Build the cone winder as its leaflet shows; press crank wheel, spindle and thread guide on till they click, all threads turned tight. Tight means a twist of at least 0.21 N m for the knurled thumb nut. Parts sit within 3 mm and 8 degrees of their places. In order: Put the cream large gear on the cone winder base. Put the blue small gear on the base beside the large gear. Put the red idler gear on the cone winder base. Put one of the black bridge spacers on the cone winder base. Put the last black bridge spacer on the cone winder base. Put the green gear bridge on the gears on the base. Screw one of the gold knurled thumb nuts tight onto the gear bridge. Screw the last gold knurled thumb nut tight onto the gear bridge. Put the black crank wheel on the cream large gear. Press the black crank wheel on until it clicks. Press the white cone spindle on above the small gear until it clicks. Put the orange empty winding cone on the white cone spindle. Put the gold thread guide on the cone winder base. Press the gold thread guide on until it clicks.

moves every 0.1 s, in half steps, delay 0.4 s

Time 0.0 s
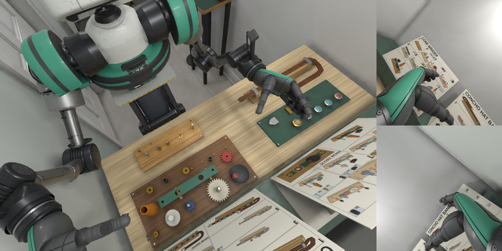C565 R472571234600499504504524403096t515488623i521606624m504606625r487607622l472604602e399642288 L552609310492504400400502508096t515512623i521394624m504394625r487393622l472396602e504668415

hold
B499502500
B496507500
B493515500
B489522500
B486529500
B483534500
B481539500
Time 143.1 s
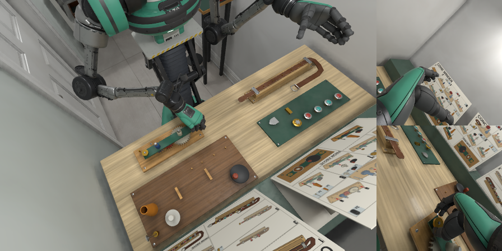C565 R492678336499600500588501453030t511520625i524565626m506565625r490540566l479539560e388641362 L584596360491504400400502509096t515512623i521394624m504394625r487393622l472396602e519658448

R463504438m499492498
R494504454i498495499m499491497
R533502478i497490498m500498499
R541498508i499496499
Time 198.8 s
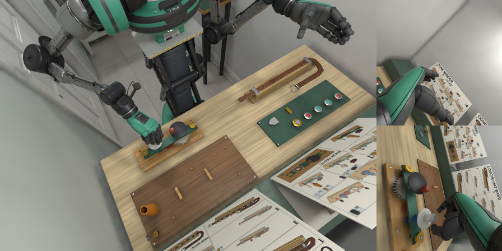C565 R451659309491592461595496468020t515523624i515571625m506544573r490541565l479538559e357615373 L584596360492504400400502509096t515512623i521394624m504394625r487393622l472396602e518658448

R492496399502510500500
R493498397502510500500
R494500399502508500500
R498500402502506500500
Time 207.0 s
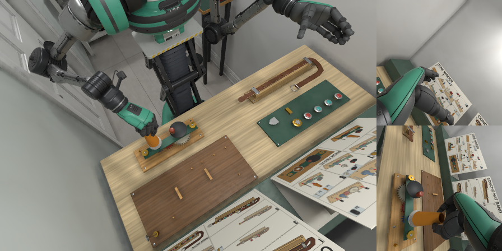C565 R451645312493594467599502485014t514527624i515566625m506545562r490543556l478542551e360618370 L584596360492504400400502509096t515512623i521394624m504394625r487393622l472396602e518658448

R500510500
R500508500
R500498500
hold
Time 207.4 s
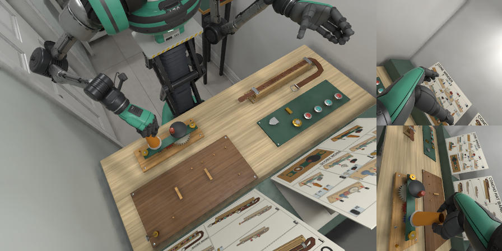C565 R451648312493594467599502485014t514527624i515566625m506545562r490543556l478542551e360618371 L584596360492504400400502509096t515512623i521394624m504394625r487393622l472396602e518658448

hold
hold
hold
R500500502
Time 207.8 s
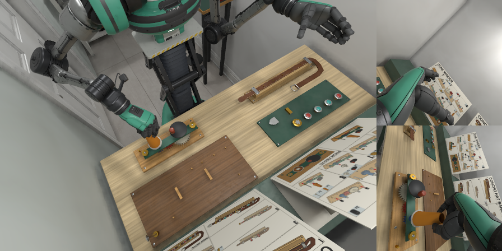C565 R451648312493594466599502485014t514527624i515566625m506545562r490543556l478542551e360618371 L584596361492504400400502509096t515512623i521394624m504394625r487393622l472396602e518658448

Rt501509498i501492498
Rt501504499i501497499
Rt500499500i500501500
Ri500501500
Rt500498500i500501500
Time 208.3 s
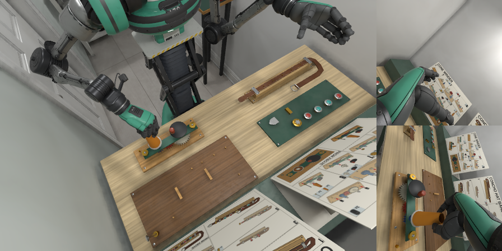C565 R451648312493594466599502485014t514527624i515566625m506545562r490543556l478542551e360618371 L584596360492504400400502509096t515512623i521394624m504394625r487393622l472396602e518658448

Rt500498500i500502500
Rt500495500i500505500m500500501
Ri500505500m500499505r500499502l500500503
Rt501497500m500498507r500498506l501498505
Ri500502500m500498507r500499504l500499503
Rm500500506r500499506l501498504
R500490500m500500505r500499505l501499504
